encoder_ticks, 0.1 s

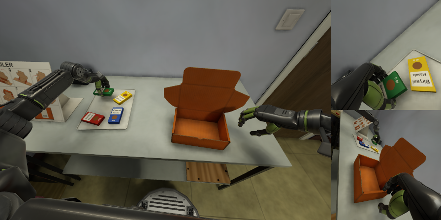R joints 49 97 -53 128 114 -37 -29, 373 -275 971, 15 18 -97, 63 74 23, 32, tips 15 23 124, 21 71 126, 4 70 125, -12 71 121, -27 73 109. L joints 68 55 -63 66 70 -55 7, 626 431 885, 0 0 -100, -100 3 0, 53, tips 16 -10 124, 21 -79 125, 4 -79 126, -13 -78 122, -28 -90 109. Torso joints 383. Base. Head 6 49. Camera 100 8 1349, 66 7 -75, 10 -99 0
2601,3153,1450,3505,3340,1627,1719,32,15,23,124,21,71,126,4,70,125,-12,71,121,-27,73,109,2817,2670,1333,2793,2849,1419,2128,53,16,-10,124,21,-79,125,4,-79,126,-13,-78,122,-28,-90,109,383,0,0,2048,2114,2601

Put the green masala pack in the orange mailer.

2601,3153,1450,3505,3340,1627,1719,32,15,23,124,21,71,126,4,70,125,-12,70,121,-27,72,109,2842,2706,1344,2891,2905,1360,2072,39,15,-19,124,21,-75,125,4,-76,125,-13,-76,122,-28,-90,109,383,0,0,2048,2114,2601
